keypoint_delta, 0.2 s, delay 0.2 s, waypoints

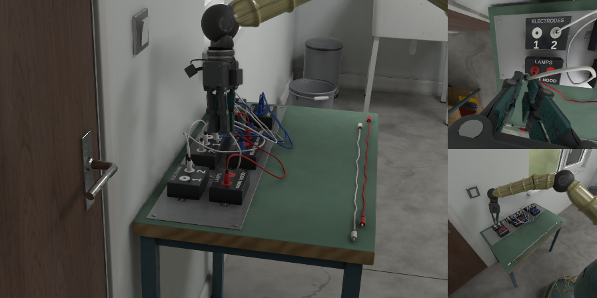R 7 608 1524, 3 97 -23, 47 19 86, 12. Camera 802, 1 40 92, 100 -2 0

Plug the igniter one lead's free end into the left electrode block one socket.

R470520490449505563429495547
